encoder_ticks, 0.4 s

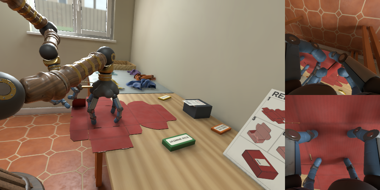R joints 31 32 -75 98 32 -104 5, 594 -33 21, 0 0 -100, 71 71 0, 121, tips 0 -70 179, 70 0 179, 0 71 179, -69 0 179. L joints 63 65 -135 133 23 -60 52, 425 92 26, 29 -32 -90, -70 57 -42, 11, tips 0 -3 176, 34 0 132, 0 -34 132, -34 0 132. Torso joints 407. Base. Camera 495 -756 380, 35 88 -31, 94 -34 10
2400,2418,1197,3160,2416,861,2108,121,0,-70,179,70,0,179,0,71,179,-69,0,179,2761,2788,509,3560,2309,1362,2639,11,0,-3,176,34,0,132,0,-34,132,-34,0,132,407,0,0,2048

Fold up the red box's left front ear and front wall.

2399,2414,1191,3143,2410,876,2103,121,0,-70,179,69,3,181,-1,70,179,-74,4,181,2776,2774,476,3539,2280,1383,2637,14,0,0,179,35,0,132,0,-34,133,-34,0,133,405,0,0,2048
